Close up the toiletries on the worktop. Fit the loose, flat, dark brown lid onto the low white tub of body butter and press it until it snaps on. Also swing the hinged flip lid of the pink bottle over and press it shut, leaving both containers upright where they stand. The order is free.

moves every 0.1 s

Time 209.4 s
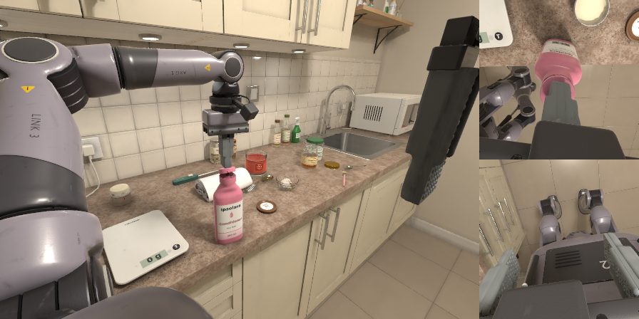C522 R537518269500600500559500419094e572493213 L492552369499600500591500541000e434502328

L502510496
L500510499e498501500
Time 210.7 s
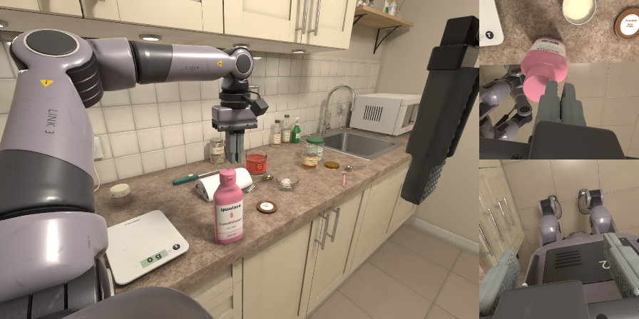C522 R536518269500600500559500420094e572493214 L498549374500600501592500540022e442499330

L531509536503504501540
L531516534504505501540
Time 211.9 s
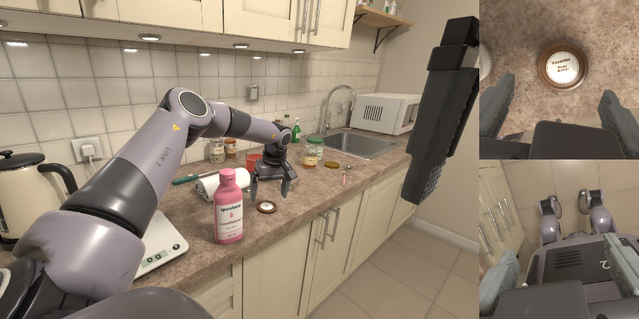C522 R537518269500600500559500419094e572493213 L523593400496599516598501521094e475519344

L500513504
hold
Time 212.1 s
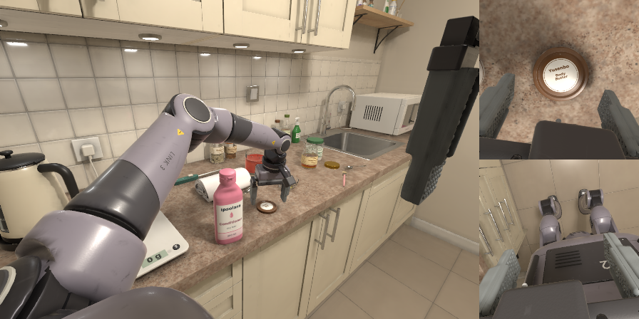C522 R537518269500600500559500419094e572493213 L523596401496599517598501520094e476521344

L500500500
hold
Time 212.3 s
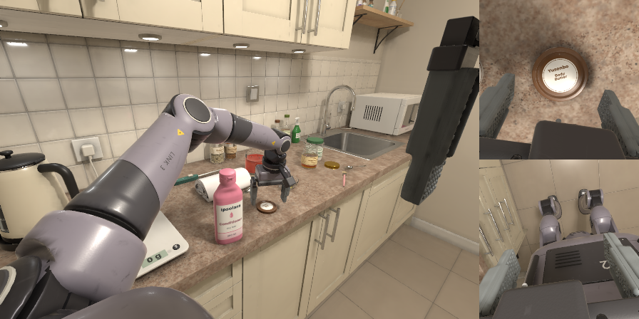C522 R537518269500600500559500419094e572493213 L523596402496598517598500520094e476521345

L500502501
L499509506
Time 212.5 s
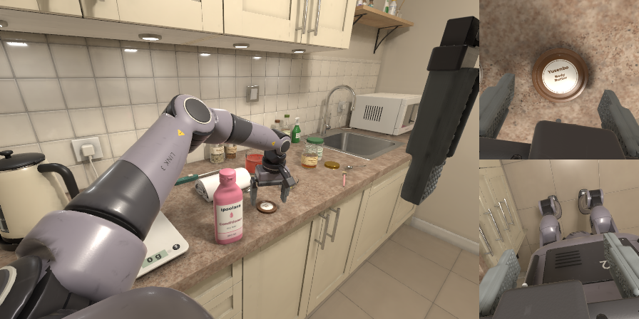C522 R537518269500600500559500419094e572493213 L523597402496598517598500520094e476521345

L498516510
L498519509
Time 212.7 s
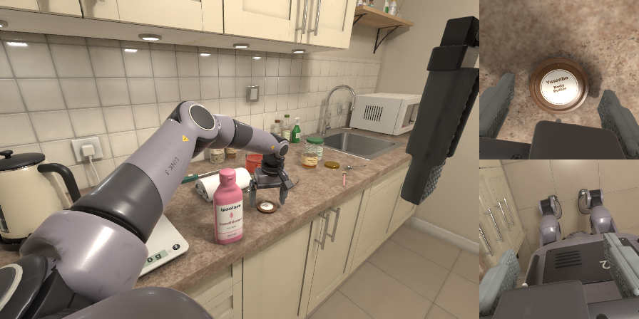C522 R537518269500600500559500419094e572493213 L522601404496599517598501520094e478524345

L499515505
L500508502
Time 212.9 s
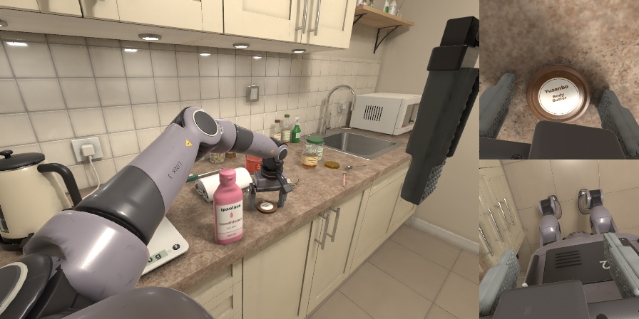C522 R537518269500600500559500419094e572493213 L522604405496599517598501520094e479527346

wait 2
L500501500500500500460
L500501500500500500460
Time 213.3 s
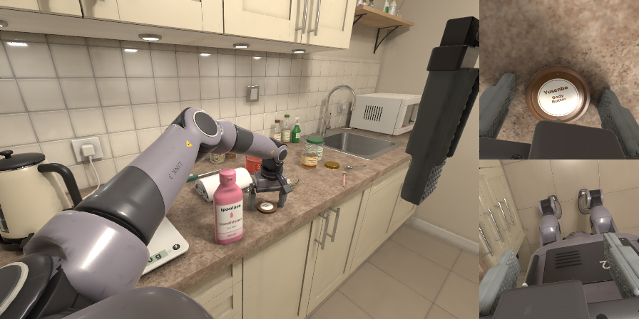C522 R537518269500600500559500419094e572493213 L522604405497598517598500520094e479527346

L500501500500500500460
hold
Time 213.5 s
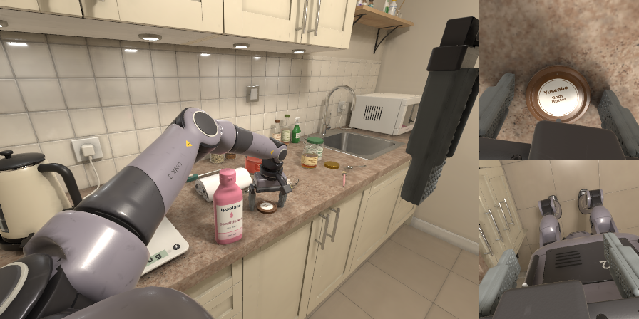C522 R537518269500600500559500419094e572493213 L523604405497598517598500520086e479527346

hold
L499501500500500500460
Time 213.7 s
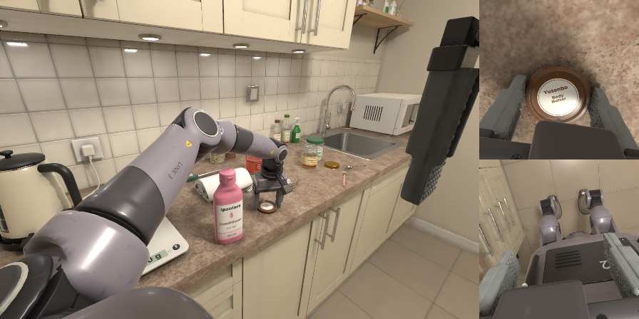C522 R537518269500600500559500419094e572493213 L523604405497598517598500520071e479527346

L499501500500500500490
L499501500500500501490
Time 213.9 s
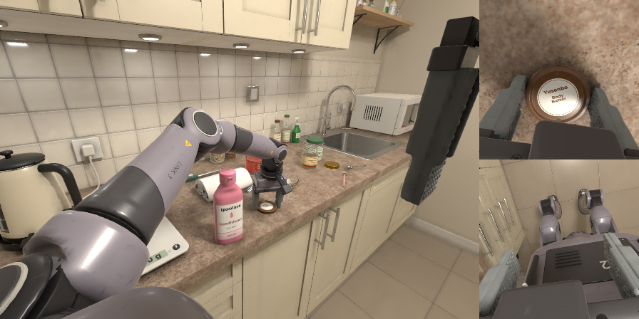C522 R537518269500600500559500419094e572493213 L522604405497599517598500520071e478527346

L500501500500500501490
L500501500500500500500
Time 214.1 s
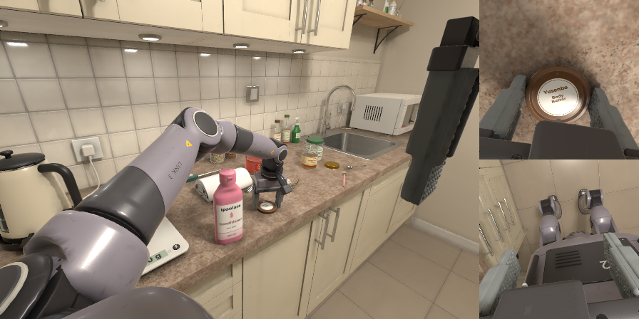C522 R537518269500600500559500419094e572493214 L522604405496598517598500520071e479527346

hold
hold
hold
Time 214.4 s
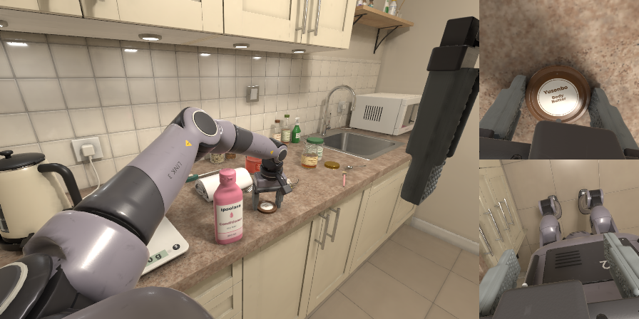C522 R537518269500600500559500419094e572493213 L522604405497598517598500520071e478527346

L499492500500499501500
L499483500501496501500
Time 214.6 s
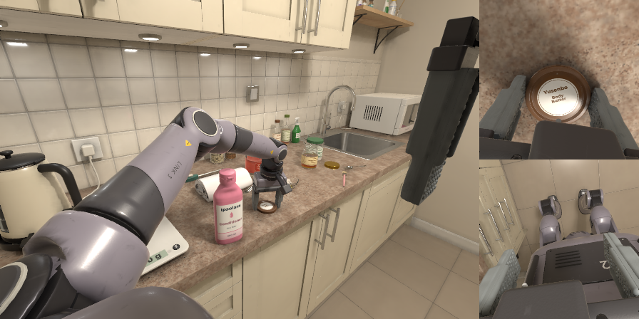C522 R537518269500600500559500419094e572493213 L522604405496598517598500520071e478526346

L499477500502490501500
L497477500502485502500
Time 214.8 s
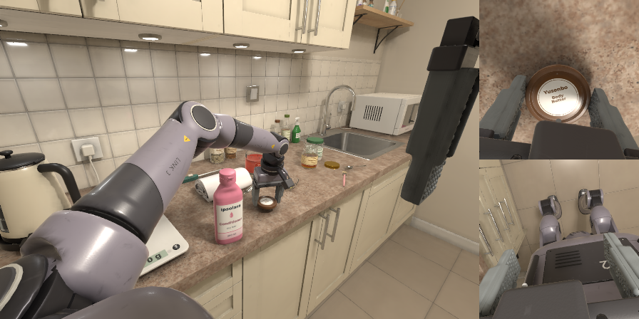C522 R537518269500600500559500419094e572493213 L522598405494598518596501527071e478523345

L496478500502482503500
L495480499502482503500
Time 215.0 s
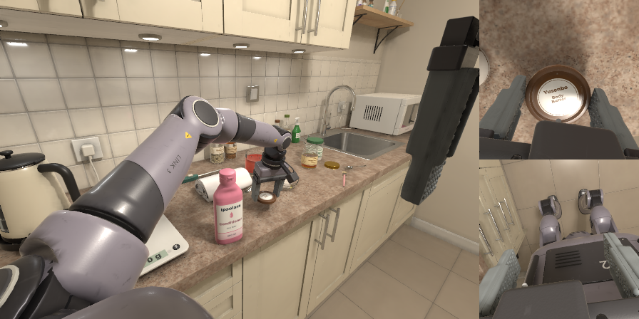C522 R537518269500600500559500419094e572493213 L521593405490598518592502540071e480521344

L493481497503482502500
L490483496503482502500
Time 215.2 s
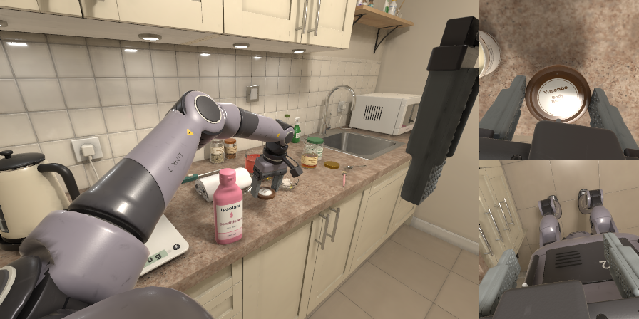C522 R537518269500600500559500419094e572493213 L520590405486597518587503549071e480519343

L488487495502482503500e495495499
L487491495502482503500e494497500
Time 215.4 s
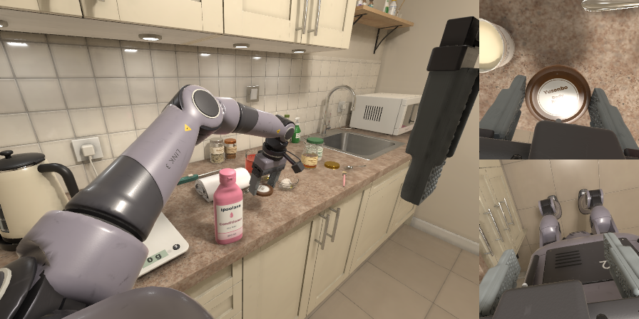C522 R536518269500600500559500420094e572493214 L517586403481597518577503564071e480517342

L485494494502482502500e493495499
L484495493502482502500e491496500
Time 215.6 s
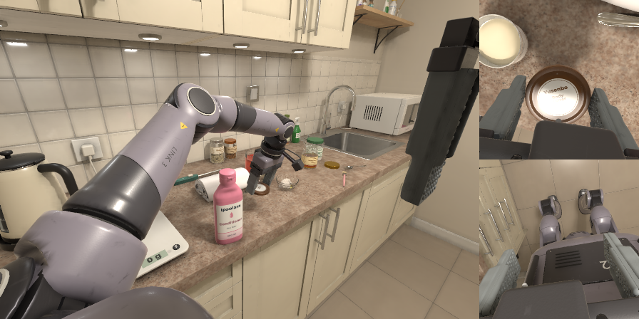C522 R537518269500600500559500419094e572493213 L514585402477596517567503574071e478516342

L482496492502482503500e488498502
L481498492503482503500
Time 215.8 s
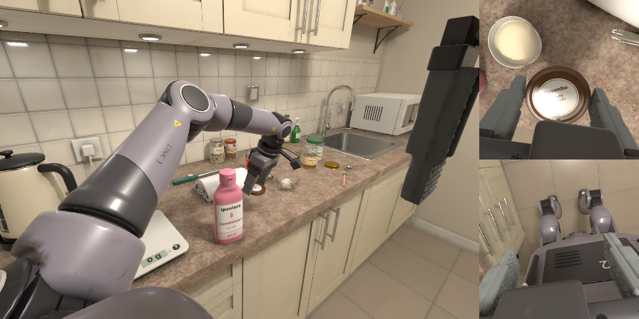C522 R536518269500600500559500420094e572493213 L510584400473595514556503583071e476516343

L480499492503482502500
L479499491502482502500
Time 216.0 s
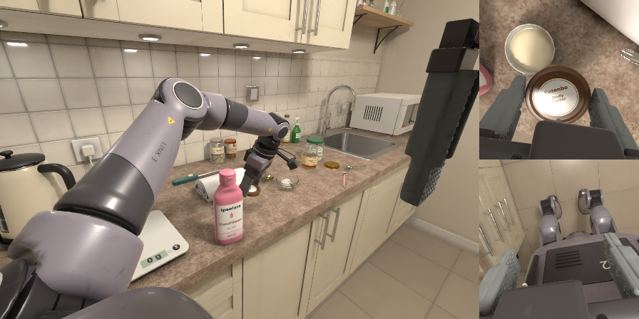C522 R536519269500600500559500419094e572493213 L505584398469594513544502590071e473514342

L479499490502482502500
L480499491502482503500
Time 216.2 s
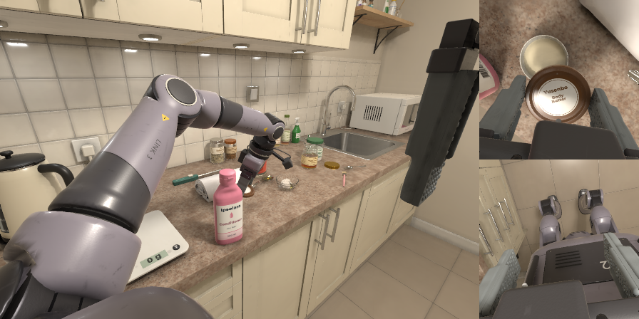C522 R537519269500600500559500419094e572493213 L501584396467594510531501595071e470513342

L484499492502485503500
L489499494501490502500
